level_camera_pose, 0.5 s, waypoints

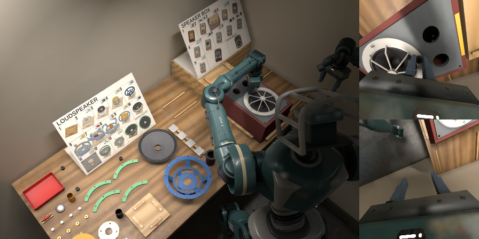R 638 1116 999, 1 100 -1, -55 1 83, 62. L 338 1266 1099, 2 100 1, -5 -1 100, 17. Base. Camera 1430, 0 81 59, 100 0 0
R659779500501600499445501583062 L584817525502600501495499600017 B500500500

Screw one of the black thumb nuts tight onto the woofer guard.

R659779500500600500444501583062 L584817525502600501588498547000
